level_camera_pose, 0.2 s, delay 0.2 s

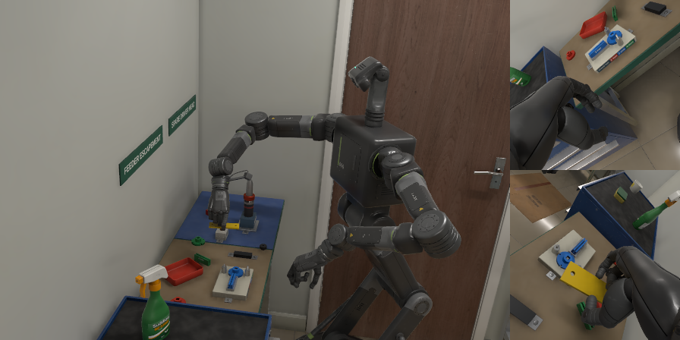R -74 902 1648, 1 100 0, 3 0 -100, 18, tips 17 22 107, 17 67 108, 6 45 63, -10 42 56, -22 42 51. L 202 949 1385, 0 100 0, 97 0 -22, 31, tips 15 -24 124, 24 -70 126, 7 -70 125, -10 -40 66, -22 -39 59. Base. Camera 1059, 2 38 93, 100 -5 0
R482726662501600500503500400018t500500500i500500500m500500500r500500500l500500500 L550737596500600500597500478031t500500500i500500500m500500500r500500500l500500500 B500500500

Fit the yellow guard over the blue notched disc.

R491740643500600499487499401003t500502498i501493497r500500501l501499501 Lt500501500i500499500m500501500r500500499
